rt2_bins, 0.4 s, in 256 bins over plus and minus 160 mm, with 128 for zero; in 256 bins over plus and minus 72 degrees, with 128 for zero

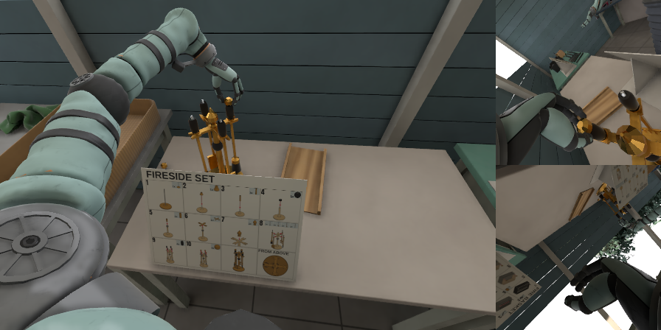R 461 -438 317, 97 -26 -2, 26 96 -5, 16, tips 13 25 105, 20 54 105, 6 53 105. L 568 417 337, 0 0 -100, -38 93 0, 21, tips 12 -22 105, 21 -57 106, 5 -54 105. Base. Head 32 44. Camera 102 43 702, 56 38 -73, 53 -85 -4

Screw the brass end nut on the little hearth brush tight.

0 128 128 128 128 128 128 205 128 128 128 128 128 128 128 128 128 127 129 128 129 128 195 146 129 132 128 127 123 127 129 122 128 128 128 128 128 128
